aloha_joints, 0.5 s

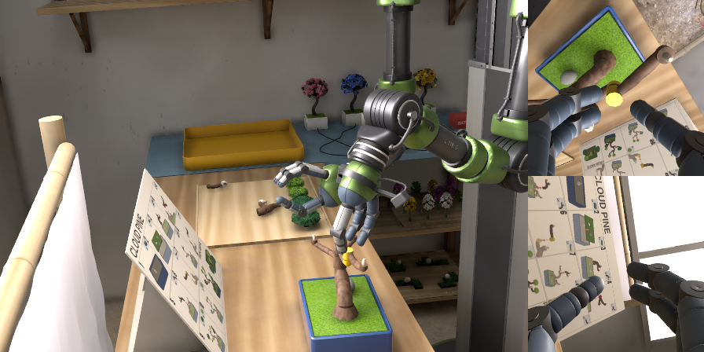R joints -48 -6 105 -45 -66 63, 536 14 250, 99 -11 9, -9 -5 99, 22, tips 0 -20 145, 12 19 147, -12 19 147. L joints 6 3 121 -4 -84 -156, 524 247 232, 7 -20 -98, 90 45 -3, 26, tips 0 22 146, 12 -21 146, -12 -21 147. Torso joints 663. Base. Camera 1070 1118 734, -38 -86 -34, -90 43 -6
[0.109, 0.061, 2.103, -0.063, -1.466, -2.724, 0.21, 0.000, 0.022, 0.146, 0.012, -0.021, 0.146, -0.012, -0.021, 0.147, -0.846, -0.108, 1.827, -0.794, -1.147, 1.103, 0.17, 0.000, -0.020, 0.145, 0.012, 0.019, 0.147, -0.012, 0.019, 0.147, 0.663, 0.000, 0.000, 0.000]

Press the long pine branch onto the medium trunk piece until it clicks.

[0.111, 0.036, 2.060, -0.044, -1.398, -2.714, 0.06, 0.000, 0.012, 0.146, 0.012, -0.012, 0.147, -0.012, -0.011, 0.147, -0.846, -0.108, 1.826, -0.794, -1.146, 1.103, 0.17, 0.000, -0.020, 0.145, 0.012, 0.018, 0.147, -0.012, 0.020, 0.146, 0.663, 0.000, 0.000, 0.000]
